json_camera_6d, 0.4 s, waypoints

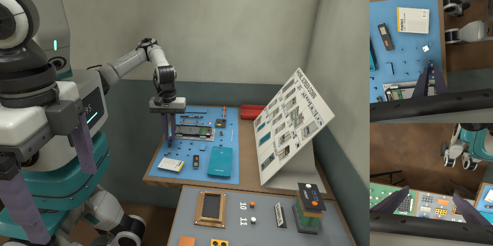R -183 114 387, 3 87 49, 14 -49 86, 128. L -59 57 992, 3 87 49, -99 -4 13, 15. Base. Camera 568, -3 -87 -49
{"right": {"position": [-0.183, 0.114, 0.387], "rotation": [-0.989, -0.044, 0.140, 0.144, -0.489, 0.860], "gripper": 0.128}, "left": {"position": [-0.059, 0.057, 0.992], "rotation": [-0.131, 0.489, -0.863, -0.991, -0.037, 0.130], "gripper": 0.015}, "base": [0.000, 0.000, 0.000]}

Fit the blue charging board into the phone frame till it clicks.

{"right": {"position": [-0.184, 0.113, 0.388], "rotation": [-0.989, -0.043, 0.141, 0.144, -0.489, 0.860], "gripper": 0.128}, "left": {"position": [-0.044, 0.020, 1.046], "rotation": [-0.129, 0.489, -0.863, -0.991, -0.036, 0.127], "gripper": 0.014}, "base": [0.000, 0.000, 0.000]}
